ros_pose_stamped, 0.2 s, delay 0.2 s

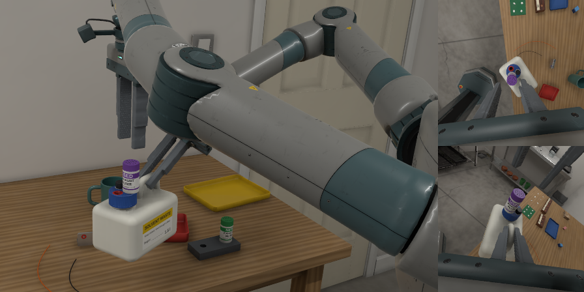R 606 -263 1055, 46 61 -65, 88 -37 29, 15. L 621 -190 1169, 0 0 -100, 66 -75 0, 51. Camera 349 800 1517, 10 -94 -33, -99 -13 7
right_pose: {position: {x: 0.6056, y: -0.2630, z: 1.0553}, orientation: {x: -0.721, y: -0.551, z: -0.405, w: 0.110}}
right_gripper: {position: 0.0147}
left_pose: {position: {x: 0.6210, y: -0.1900, z: 1.1689}, orientation: {x: 0.936, y: 0.352, z: -0.001, w: 0.001}}
left_gripper: {position: 0.0505}

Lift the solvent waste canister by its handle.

right_pose: {position: {x: 0.6091, y: -0.2586, z: 1.0565}, orientation: {x: -0.719, y: -0.552, z: -0.408, w: 0.109}}
right_gripper: {position: 0.0000}
left_pose: {position: {x: 0.6202, y: -0.1908, z: 1.1692}, orientation: {x: 0.936, y: 0.351, z: 0.000, w: 0.001}}
